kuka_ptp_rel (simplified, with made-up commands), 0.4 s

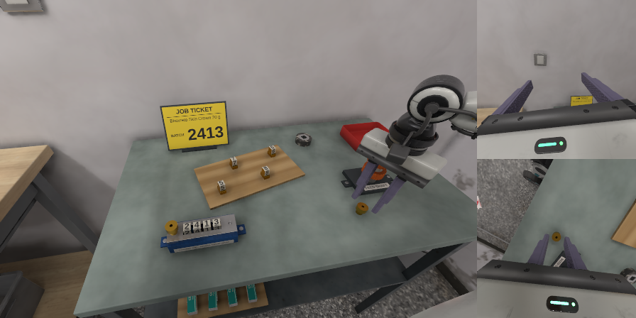R joints 87 92 -86 121 -89 91 -77, 333 -425 50, 0 0 -100, 96 27 0, 40. L joints 58 71 -6 133 68 -65 -129, 480 262 462, 94 -32 -7, -30 -93 22, 128. Torso joints 337. Base. Head -20 41. Camera 149 -29 453, 70 -26 -66, -34 -94 0

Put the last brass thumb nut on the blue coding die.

R: PTP_REL {A1 -1.67, A2 0.05, A3 -1.13, A4 0.23, A5 -1.38, A6 -2.43, A7 0.19}
